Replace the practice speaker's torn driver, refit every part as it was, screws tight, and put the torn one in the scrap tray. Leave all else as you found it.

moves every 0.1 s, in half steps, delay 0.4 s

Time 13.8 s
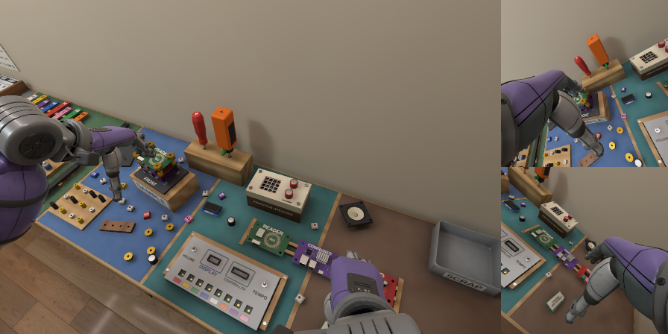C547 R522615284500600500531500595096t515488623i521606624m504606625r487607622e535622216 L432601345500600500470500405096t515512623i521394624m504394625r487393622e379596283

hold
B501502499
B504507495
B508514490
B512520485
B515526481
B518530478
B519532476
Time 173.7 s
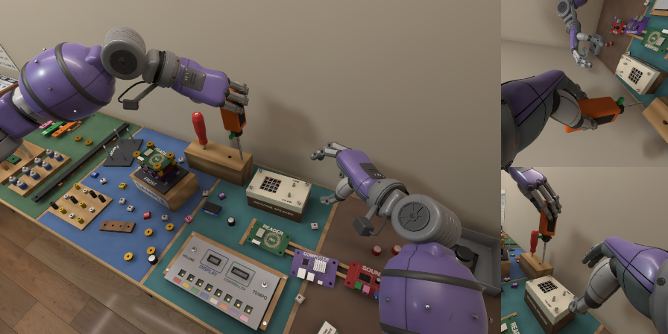C547 R527612345451575545501449586077t515501624i524593626m507593626r490540566e532610236 L484587376535572560414500551036t518475628i522424629m503425631r483427625e379570343

R485484494507506535500 L557490428
R485482494506506533500 L550490437500504500500
R485482494506506533500 L540492449
R485482496506506533500 L526494466500504500500
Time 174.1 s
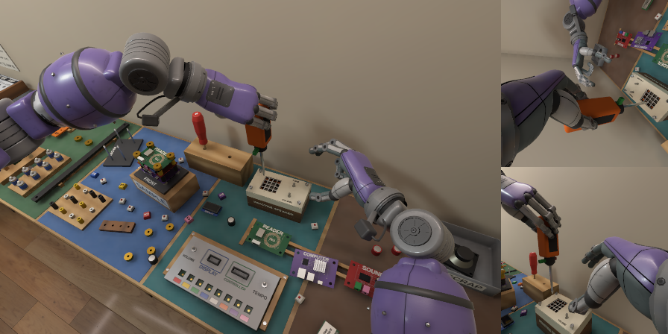C547 R523608344436557551519448583077t515501624i524593626m507593626r490540566e527614233 L498585360537572559416500554036t518475628i522424629m503425631r483427625e390570344

R483484496507506535500
R483482494506506533500 L502498498
R483484494506506531500
R487488496503504526500
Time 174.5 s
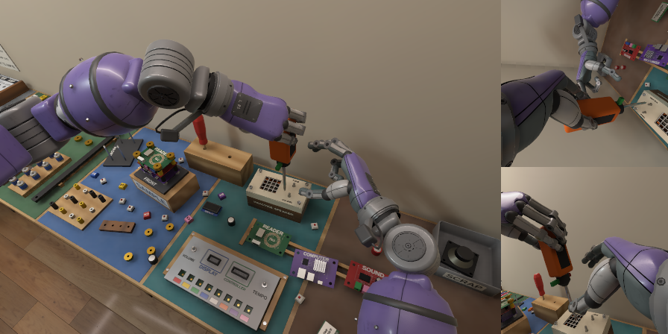C547 R520603343426537557536451579077t515501624i524593626m507593626r490540566e521618231 L507583349538572558417499556036t518475628i522424629m503425631r483427625e400570344

R494492499502502514500
R498498500
hold
hold
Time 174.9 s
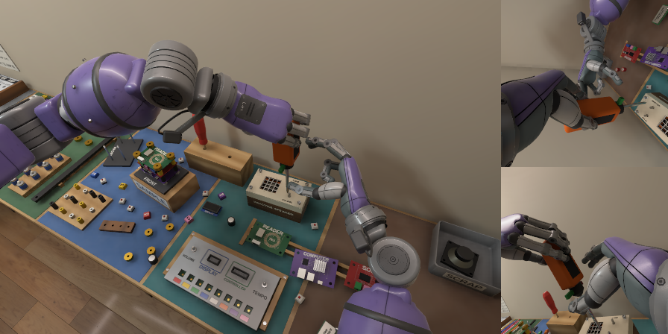C547 R516599342422517561550459576077t515501624i524593626m507593626r490540566e514622230 L507583348539572558417499556036t518475628i522424629m503425631r483427625e400570344

R490502513497492494500
R481504527495486493500
R476506529495490495500
R473508522
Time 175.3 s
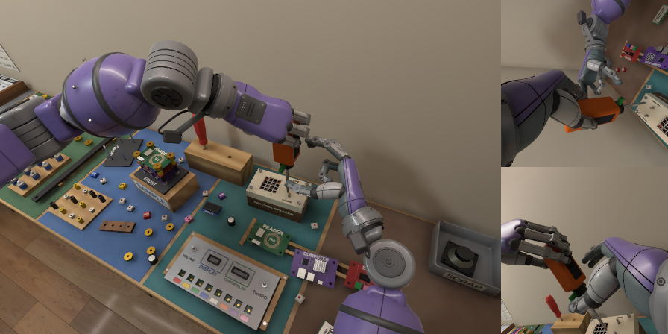C547 R516598342422516561551459576077t515501624i524593626m507593626r490540566e513622230 L507583349539572558417499556036t518475628i522424629m503425631r483427625e400570344

R481504510
R494502503
hold
hold
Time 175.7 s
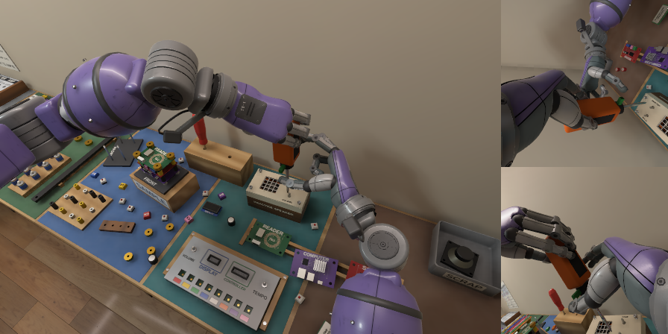C547 R511600348419520555544460580077t515501624i524593626m507593626r490540566e515621235 L507584349539572558417499556036t518475628i522424629m503425631r483427625e400570344

Rt500504500i500498500m500498500
Rt500510500i500492500m500492500
Rt500513500i500489500m500488500
Rt500512500i500489500m500488500
Rt500499500i500488500m500488500
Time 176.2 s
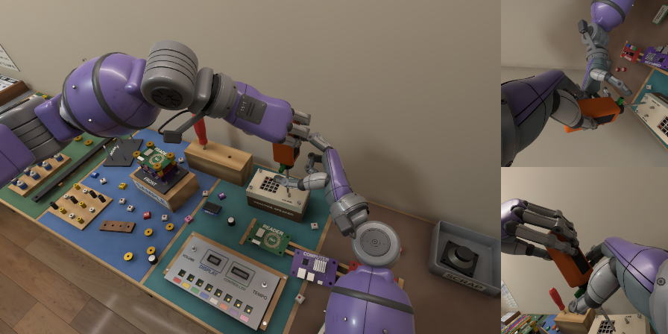C547 R510600348419521555544460580076t515501624i524593626m507593626r490540566e514621236 L507583349539572558417499556036t518475628i522424629m503425631r483427625e400570344

Rt500503500i499499500m500499499
Rt501513499i499496500m500498499r500500498
Rt501525497i499493499m500496498r500500497
Rt501524497i499490499m500493498
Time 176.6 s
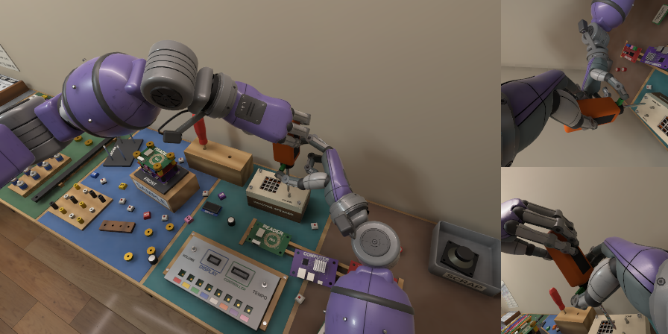C547 R510600348419520555544460580055t515510624i524583626m506578626r490540566e514621235 L507583349539572558417499556036t518475628i522424629m503425631r483427625e400570344

Rt501521496i499485498m499490498r500500497
Ri499483498m499490498r500500497
Rt501518496
Rt501519495m500491498r500500497
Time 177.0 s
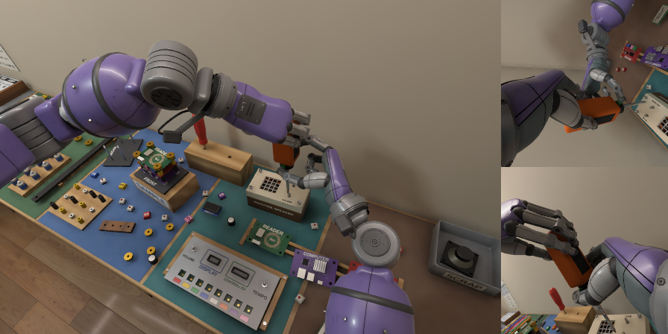C547 R510600348419521555544460580042t515521624i523581626m506575624r490540563e515621235 L507583348539572558417499556036t519475628i522424629m503425631r483428625e400570344

Rt501515497i500488499m500494499
Rt500505499i500496499m500498499r500500501
Rt500499500i500501500m500501500
Ri500501500m500502500
Rt500499500i500502500m500502500
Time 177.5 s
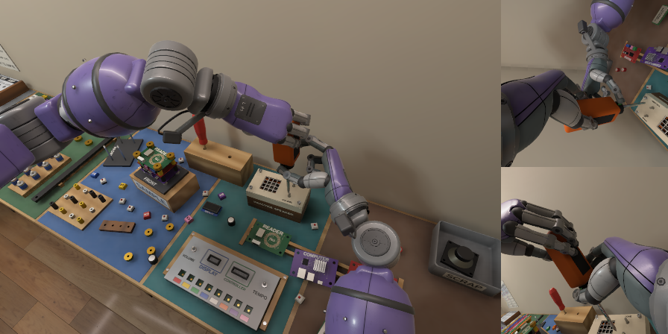C547 R510600348419521555544460580041t516521624i523580626m506573624r490540559e515621236 L507583348539572558417499556036t519475628i522424629m503425631r483428625e400570344

Rt500498500i500502500m500502500
Rt500492500i500505500m500506500r500500501
Rt499487500i500510499m500511500r500500503
Ri500508500m500510501r500500504
Ri500503500m500507501
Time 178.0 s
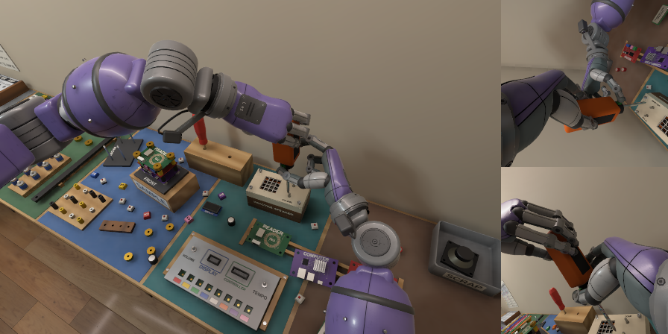C547 R510600348419521555544460580046t516518624i523583626m506576624r490540561e515621235 L507583349539572558417499556036t519475628i522424629m503425631r483428625e400570344

Ri500498500r500500502
Ri500496500
Ri500498500
hold
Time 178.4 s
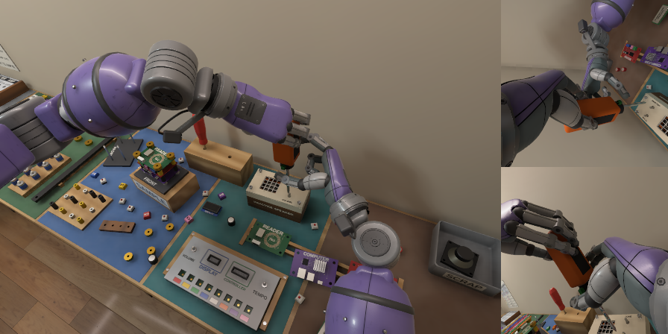C547 R510600348419520555544460580069t515506624i523591625m506587625r490540565e514621235 L507583349539572558417499556036t519475628i522424629m503425631r483428625e400570344

hold
R515496490t500495500i500505500m500505500 L483498508500502500500
R529492478t500490500i500510500m500511500 L464498521502506502500
R537492473t500488500i500512500m500512500 L446498531502512504500
R535498477498500498500 L438500536502514504500
R531514488492500497500 L438500538502514504500
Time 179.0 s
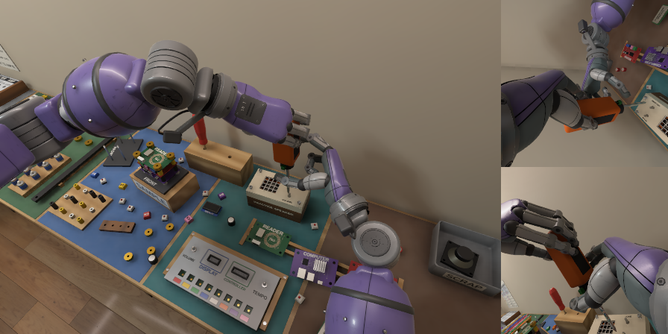C547 R511600347419520555544460580070t515504624i523590625m506589626r490540566e515621235 L506583349539572557418499557036t519475628i522424629m503425631r483428625e399570344

R524532501485498496500 L446500533502512504500
R523552509477498493500 L459508523502508502500
R526568515470498490500 L474516515500506502500
R528576517468498490500 L487522508
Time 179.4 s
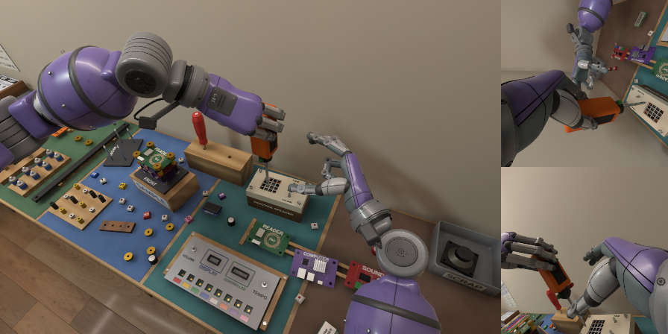C547 R519600343419523555544462581094t515492624i524602625m506601626r490540566e519619232 L494584356543572555424496564036t519475628i522424629m503425631r483428625e387569344

R528576517468498490500 L496524502
R528580517466498488500 L500518498
R529578519466498488500
R524570517470498490500
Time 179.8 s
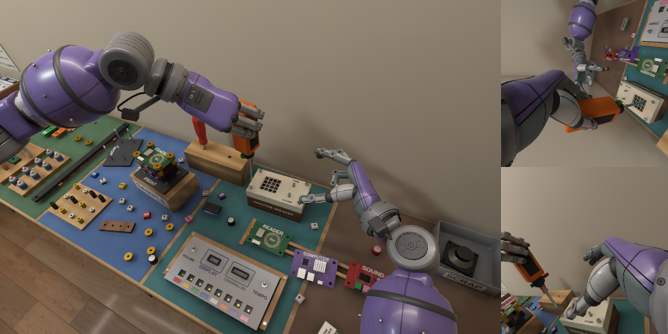C547 R524614346420538547540476588094t515492624i524602625m506601626r490540566e525616234 L487587360545572553427495568036t519475628i522424629m503425631r483428625e380570343

R516556514477498491500
R500544512485500492500
R487532512493500495500
R487518508498500498500
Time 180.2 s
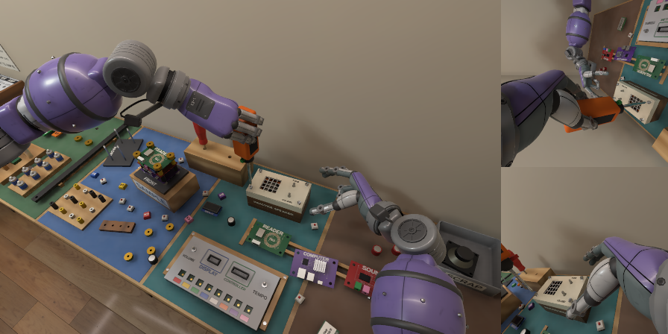C547 R530632349423554534537494593094t515492624i523602625m506601626r490540566e529611242 L487589360544572553427494568036t519475628i522424629m503425631r483428625e380571342

R494506503
hold
hold
R488508504
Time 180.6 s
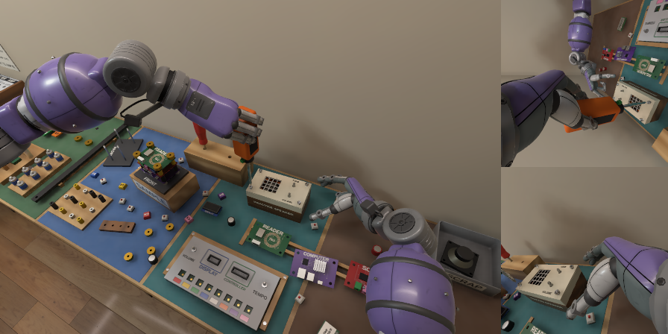C547 R529639351425559530537500593094t515492624i523602625m506601626r490540566e528610246 L487589360544572553427494568036t519475628i522424629m503425631r483428625e380571342

R477520507
R473524510
R473522510
R473520511
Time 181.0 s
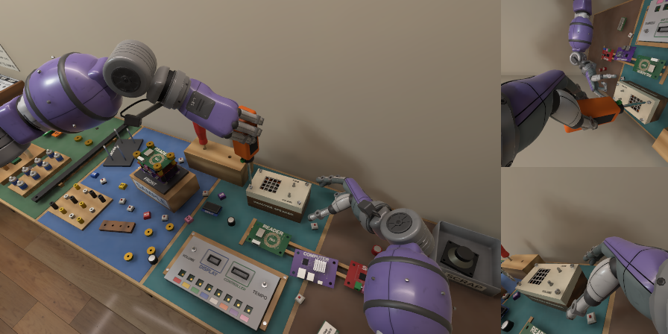C547 R529640351425559530537500593094t515492624i523602625m506601626r490540566e528610246 L487589360544572553427494568036t519475628i522424629m503425631r483428625e380571342

R475518509
R485510506
hold
hold
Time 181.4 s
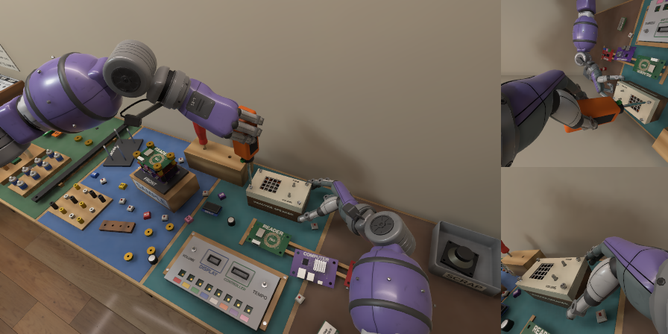C547 R522645353425559530537500593094t515492624i523602625m506601626r490540566e524612247 L487589360544572553427494568036t519475628i522424629m503425631r483428625e380571342

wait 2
Rt500504500i500497500m500498500
Rt500506500i500495500m500496500
Rt500506500m500496500
Rt500505500i500496500m500496500
Rt500506500i500496500m500496500
Rt500506500i500496500m500496500
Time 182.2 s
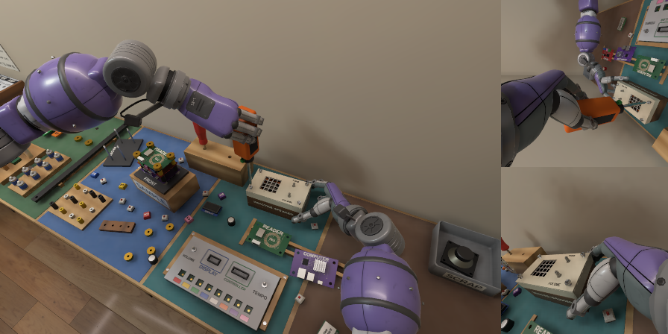C547 R521647354425559530537500593090t515495624i523599626m506600626r490540566e523613248 L487589360544572553427494568036t519475628i522424629m503425631r483428625e380571342

Rt500501500i500496500m500495500
Ri500501500m500495500
Rt500510501i500497501m500497500
Rt501529499i500488501m500489499r500500498
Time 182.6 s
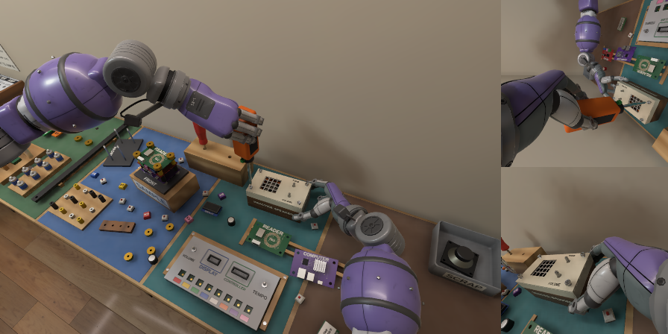C547 R520647354425559530537500593079t515500624i523594626m506595626r490540566e523613248 L487589360544572553427494568036t519475628i522424629m503425631r483428625e380571342

Rt503546493i499478500m500481497r500500497
Rt503550490i499476499m500477496
Ri498476499r500500497
Rr500500497
Ri498475499
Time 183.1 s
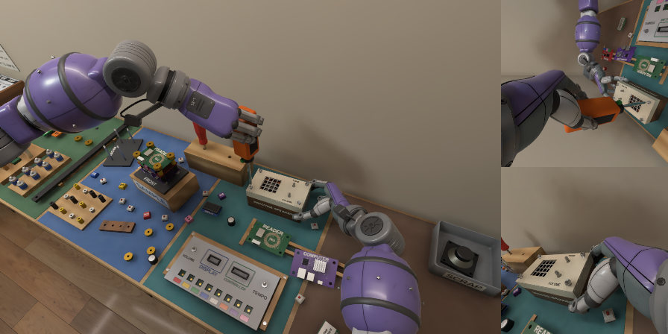C547 R520647354425559530537500593075t515503624i524593626m506592626r490540565e523613248 L487589360544572553427494568036t519475628i522424629m503425631r483428625e380571342

Rr500500497
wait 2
Rr500501498 L500502502
L500506502
L500510502
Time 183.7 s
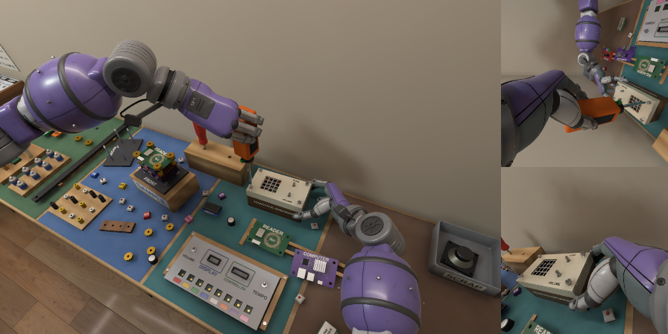C547 R521647354425559530537500593074t515504625i523593626m506592625r490540559e523613248 L487589360544572553427494568036t519475628i522424629m503425631r483428625e380571342

Rr500501499 L500510502
L498510500
L498510498
Ri499475499r499501499 L500512498
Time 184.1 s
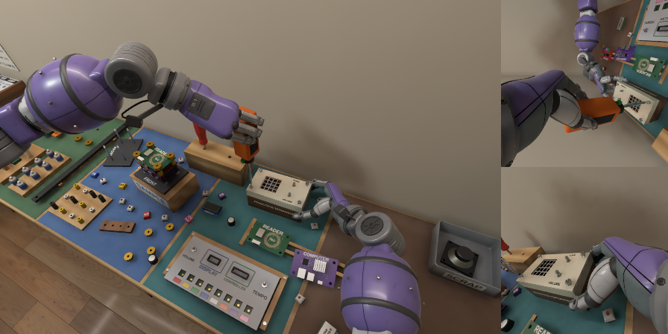C547 R521647354425559530537500593074t515504625i523593626m506592625r490541557e523613248 L487591360544572553427495568036t519475628i522424629m503425631r483428625e380571342

L500518500e496500499
L500518500
hold
hold
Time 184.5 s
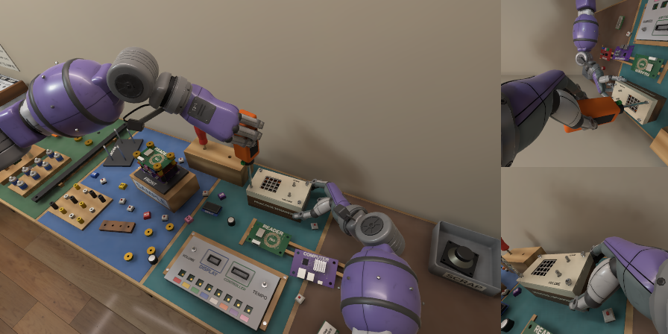C547 R521647354425559530537500593074t515504625i523593626m506592625r490542556e523613248 L487592360545571554427495568036t518475628i522424629m502425631r483427625e380572342

hold
hold
hold
hold
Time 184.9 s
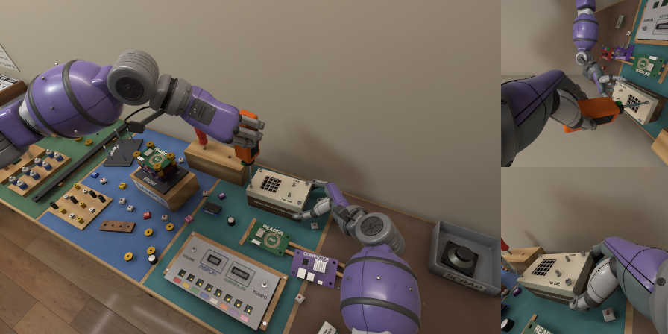C547 R520647354425559530537500593074t515504625i524593626m506593625r489543555e523613248 L488592360545571554427495568036t517476628i522424629m502425631r483427625e379572342

L498516502
hold
hold
hold
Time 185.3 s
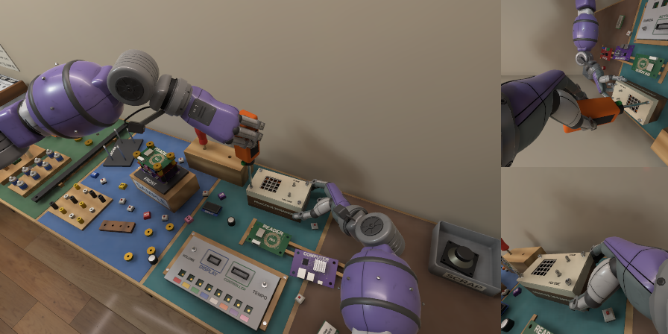C547 R521647354425559530537500593074t515504625i524593626m506593625r489543555e523613248 L488592360545571554427495568036t517476628i522424629m502425631r483427625e379572342

hold
L498516502
hold
hold
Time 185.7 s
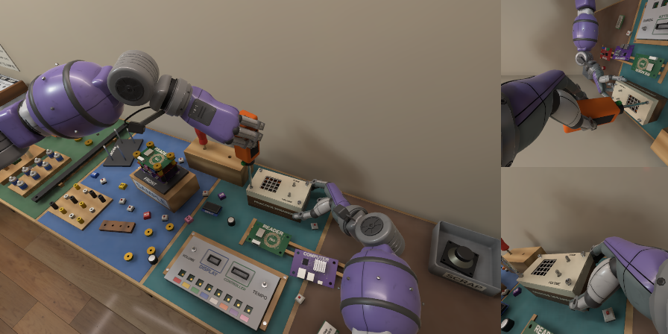C547 R521647354425559530537500593074t515504625i524593626m506593625r489543555e523613248 L488593360545571554427495568036t517476628i522424629m502425631r483427625e379572342

hold
L498516500
hold
L498516502
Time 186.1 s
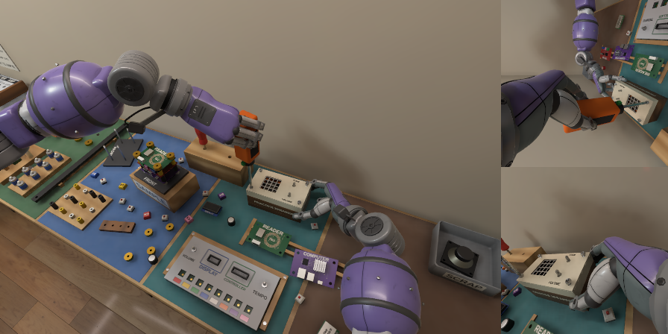C547 R521647354425559530537500593074t515504625i524593626m506593625r489543555e523613248 L488593360545571554427495568036t517476628i522424629m502425631r483427625e379572342

hold
hold
hold
L498516500
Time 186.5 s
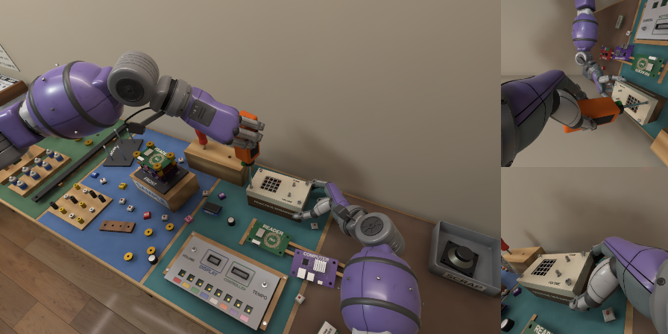C547 R521647354425559530537500593074t515504625i524593626m506593625r489543555e523613248 L488593360545571554427495568036t517476628i522424629m502425631r483427625e379572342

hold
hold
hold
hold
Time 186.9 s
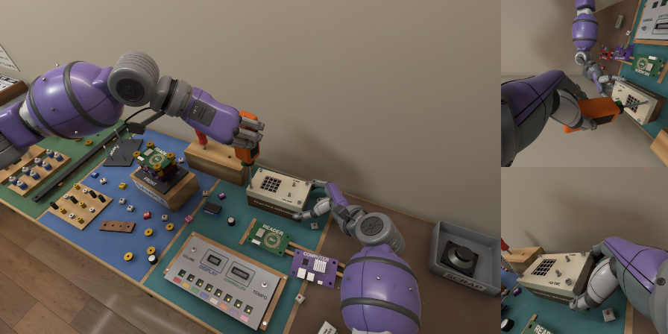C547 R521647354425559530537500593074t515504625i524593626m506593625r489543555e523613248 L488593360545571554427495568036t517476628i522424629m502425631r483427625e379572342

hold
hold
hold
hold
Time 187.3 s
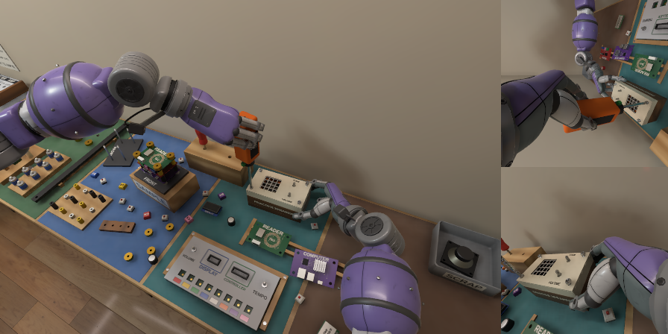C547 R521647354425559530537500593074t515504625i524593626m506593625r489543555e523613248 L487593360545571554427495568036t517476628i522424629m502425631r483427625e379572342

hold
hold
hold
hold
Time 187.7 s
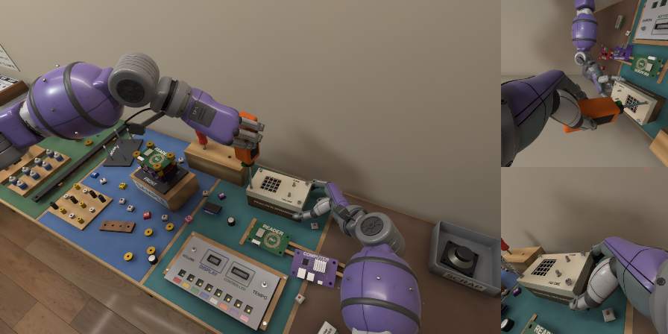C547 R520647354425559530537500593074t515504625i524593626m506593625r489543555e523613248 L487593360545571554427495568036t517475628i522424629m502425631r483427625e379572342

L500514500
hold
hold
hold
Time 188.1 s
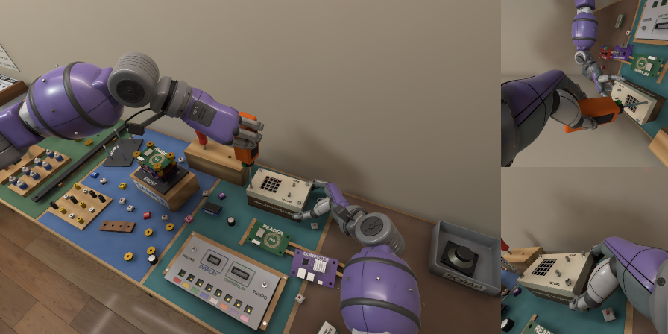C547 R520647354425559530537500593074t515504625i524593626m506592625r489543555e523613248 L487593361544571554426495567035t519474628i522423629m502426631r483428625e379572342

hold
L500506500498502500500
L502500500498498500500
L504498498500488500500
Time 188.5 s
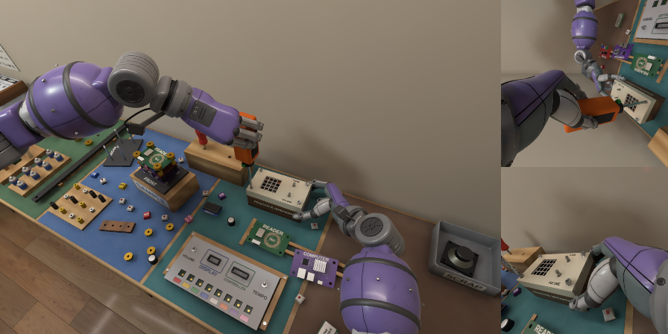C547 R520647354425559530537500593074t515504625i524593626m506592625r489543555e523613247 L487593361544571555426494567035t520474628i522423629m502426631r483428625e379572342

L503496496500476500500
L503492496500474498500
L504488498500480498500
L502486498500486498500
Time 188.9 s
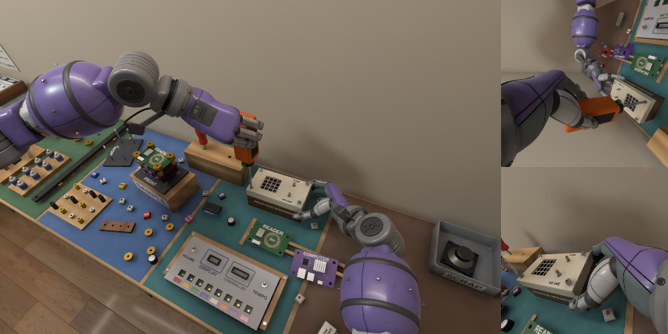C547 R521647354425559530537500593074t515504625i524593626m506592625r489543555e523613247 L487593361540572557422494563035t520474628i522423629m502425631r483428625e380572342

L500484500500490498500
L500480502
L505476507500504500500
L511484525500516500500
